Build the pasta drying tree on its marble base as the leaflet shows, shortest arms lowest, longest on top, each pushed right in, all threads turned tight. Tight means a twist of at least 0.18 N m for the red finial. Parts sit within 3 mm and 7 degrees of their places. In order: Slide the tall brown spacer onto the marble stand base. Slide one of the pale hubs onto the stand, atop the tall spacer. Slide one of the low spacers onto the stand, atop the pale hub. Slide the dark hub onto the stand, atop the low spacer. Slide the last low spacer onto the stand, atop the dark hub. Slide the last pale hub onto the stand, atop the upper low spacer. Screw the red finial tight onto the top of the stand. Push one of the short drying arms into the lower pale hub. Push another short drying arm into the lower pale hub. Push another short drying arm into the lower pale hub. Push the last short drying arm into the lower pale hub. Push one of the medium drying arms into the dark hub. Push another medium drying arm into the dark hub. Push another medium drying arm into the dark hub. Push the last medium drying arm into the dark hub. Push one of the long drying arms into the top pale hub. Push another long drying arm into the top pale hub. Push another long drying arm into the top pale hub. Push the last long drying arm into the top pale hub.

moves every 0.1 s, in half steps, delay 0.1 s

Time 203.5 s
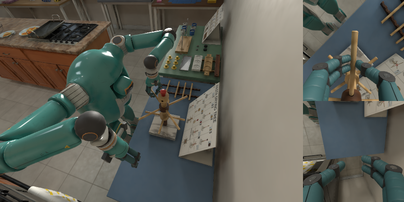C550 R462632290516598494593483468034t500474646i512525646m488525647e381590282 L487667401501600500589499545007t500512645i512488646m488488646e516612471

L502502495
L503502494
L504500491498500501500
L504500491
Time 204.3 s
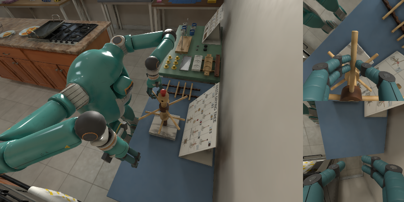C550 R462632290516598494593483468034t500474646i512525646m488525647e381590282 L489667397501600498589500545007t500512645i512488646m488488646e516613469

L505500493
hold
L500500500
hold
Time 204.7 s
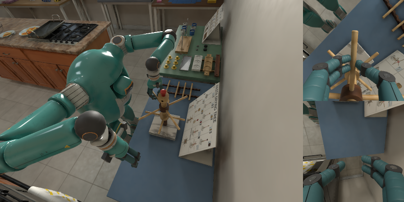C550 R462632290516598494593483468034t500474646i512525646m488525647e381590282 L489667396501600498589500545007t500511645i512488646m488488646e516613468

L500500500
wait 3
Lt500494497i500505498m500505498
L500498500t500500499i500501500m500501500
Lt500502500i500498500m500498500
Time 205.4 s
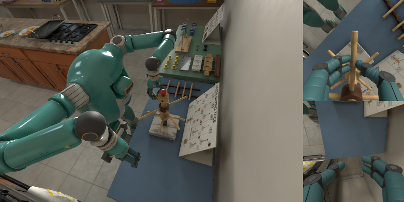C550 R462632290516598494593483468034t500474646i512525646m488525647e381590282 L489667397501600498589500545007t500512645i512487646m488487646e516613468

L500494500t500502500i500497500m500497500
L500486500t500502500i500497500m500497500
L500474500
L501460502t500502500
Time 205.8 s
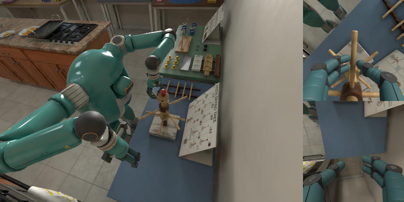C550 R462632290516598494593483468034t500474646i512525646m488525647e381590282 L489665396501600498589500545013t500515645i512485646m488485646e516612468

L501452502t500502500i500499500m500499500
L498456501t500502501
L498470501
L500484500
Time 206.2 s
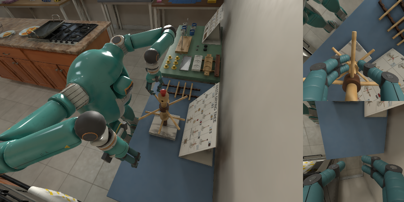C550 R462632290516598494593483468034t500474646i512525646m488525647e381590282 L489655397501600498589500545016t500517645i512484646m488484646e515606469

Lt500501500
hold
L500500500
B499500500
B491503501
B477509501
